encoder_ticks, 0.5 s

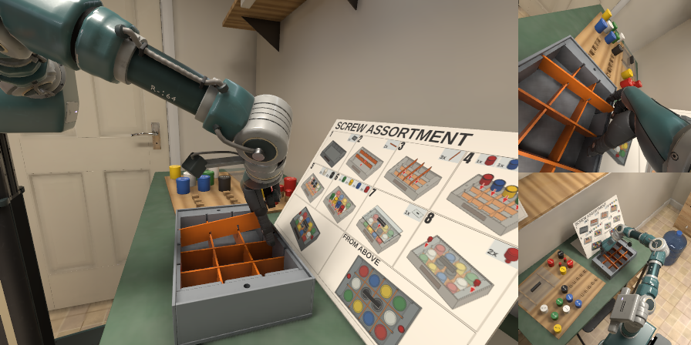R joints -59 105 28 70 155 -62 -120, 483 -482 945, 24 -2 -97, 18 98 2, 66, tips 15 -8 124, 15 101 125, 6 43 75, -10 40 66, -21 39 59. Torso joints 738. Base. Camera 284 -882 1162, 42 88 -25, 91 -42 3
1381,3245,2365,2844,3815,1347,685,66,15,-8,124,15,101,125,6,43,75,-10,40,66,-21,39,59,738,0,0,2048

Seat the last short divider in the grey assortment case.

1333,3257,2378,2827,3846,1358,655,66,15,-8,125,15,101,125,6,44,75,-10,40,66,-21,39,59,738,0,0,2048
